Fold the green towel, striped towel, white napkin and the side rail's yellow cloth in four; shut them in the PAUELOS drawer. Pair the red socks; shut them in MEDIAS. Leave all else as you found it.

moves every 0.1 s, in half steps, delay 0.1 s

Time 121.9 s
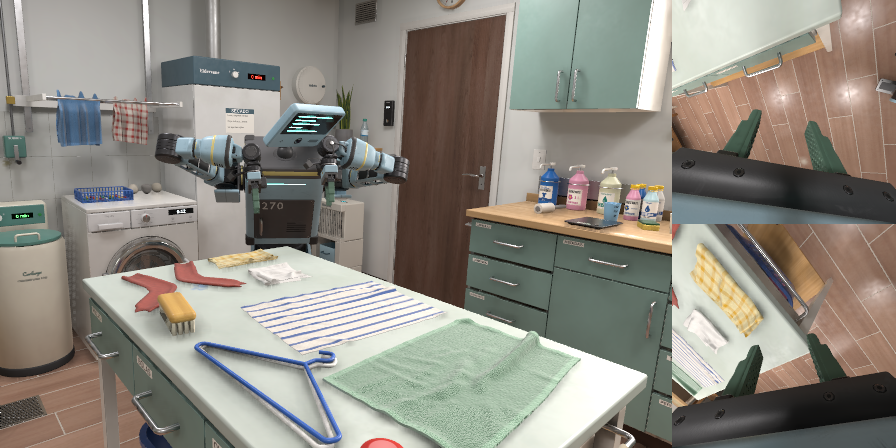C511 R431577685515590460486542590056e347523710 L499569691505594466486534593055e565540733

B503515483
B503518481
B503520479
B504522476
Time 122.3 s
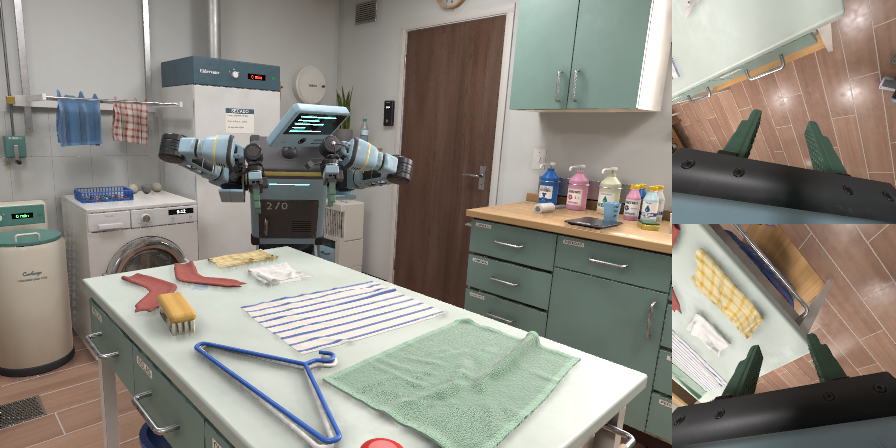C511 R432577686513590459491542590056e350523716 L500569687503594466491534593055e569540726

B505524474
B505526472
B505528470
B505530467
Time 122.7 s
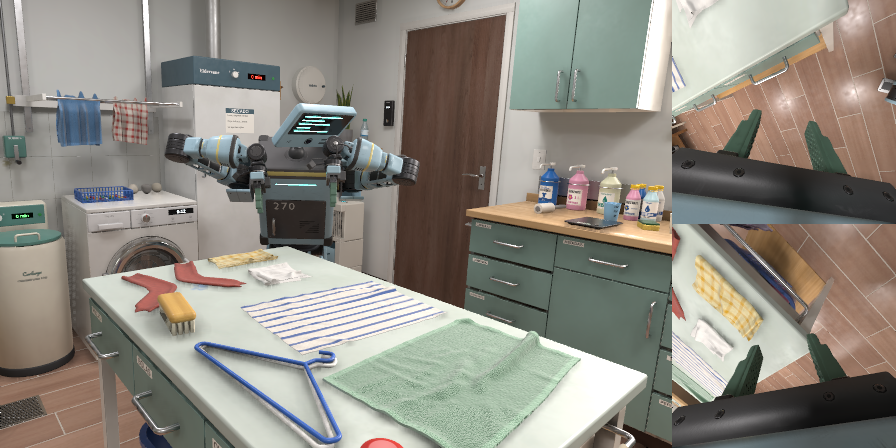C511 R433577687509590458498542591056e354523723 L501569683501594466499534594055e573540716

B506531466
B507533464
B507534463
B507535462
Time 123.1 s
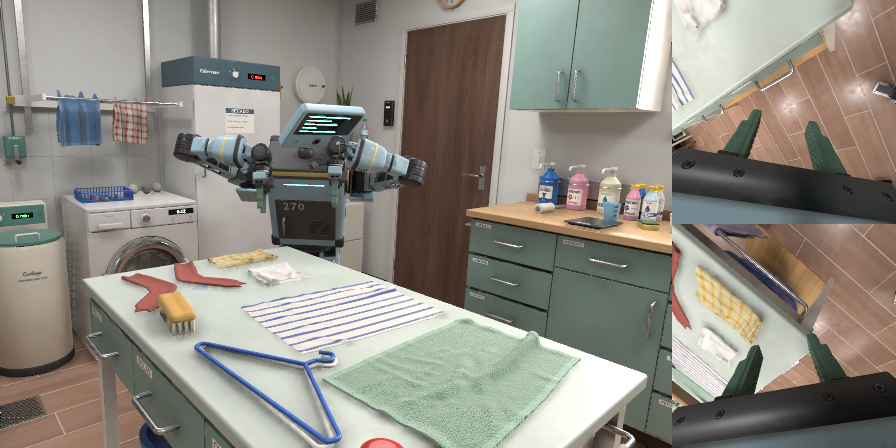C511 R435577688505590457508542590056e360523733 L502569677497594466508534593055e577540702

B507536460
B507538459
B508539458
B508539457
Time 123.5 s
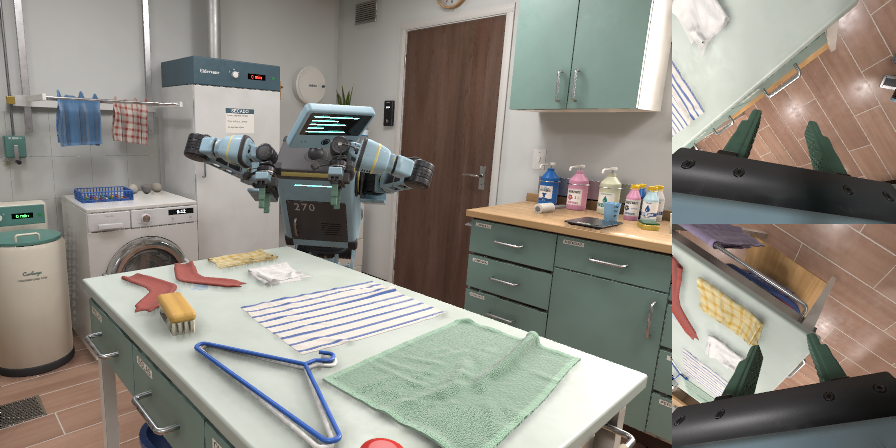C511 R437577689500590457519542589056e368523743 L502569670493594466520534592055e580540685

B508539457
B508539457
B508540457
B508540457
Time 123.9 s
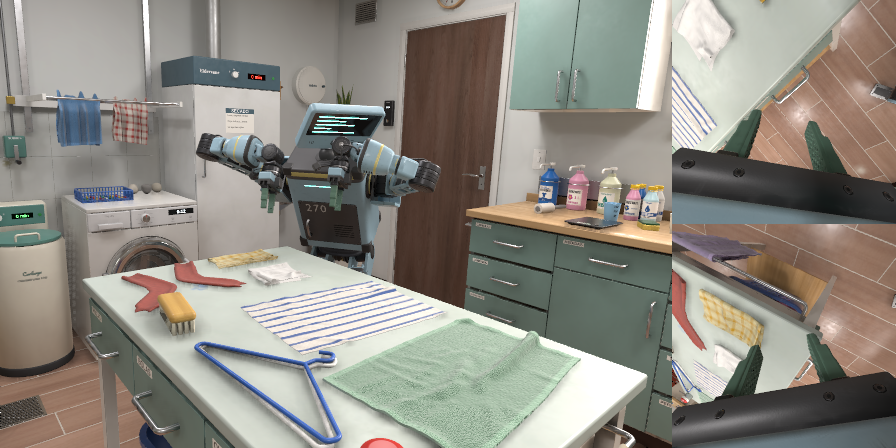C511 R440576689494590457530542586056e378523752 L502569662489594468532534588055e581540667

B508540456
B508540457
B508540457
B508538458
